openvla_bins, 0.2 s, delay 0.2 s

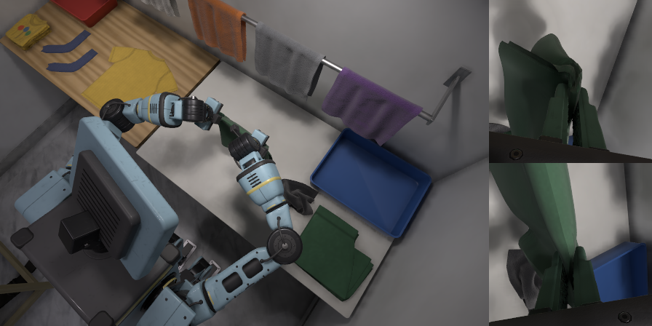R 66 -63 1047, 34 -7 94, 50 -83 -25, 8. L -97 -184 1098, 34 -7 94, 51 -83 -25, 7. Base. Camera 1267, -5 -35 -94

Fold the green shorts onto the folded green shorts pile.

128 127 127 128 128 128 14 128 127 127 128 128 128 12 128 128 128
